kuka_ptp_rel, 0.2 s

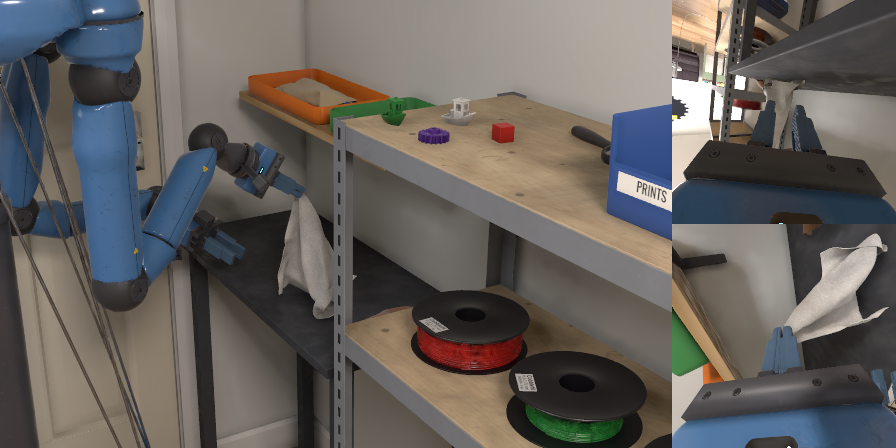R joints -27 -7 141 -22 -82 -70, 484 -102 264, 83 0 -56, -56 1 -83, 1. L joints 5 -20 109 66 -66 -81, 413 58 79, 47 -80 -38, 86 51 0, 26. Torso joints 657. Base. Camera -366 -1725 899, 47 81 -36, 86 -50 0

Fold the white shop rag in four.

R: PTP_REL {A1 -0.40, A2 -0.18, A3 0.14, A4 -0.69, A5 0.12, A6 0.15}
R: GRIP(0.0)
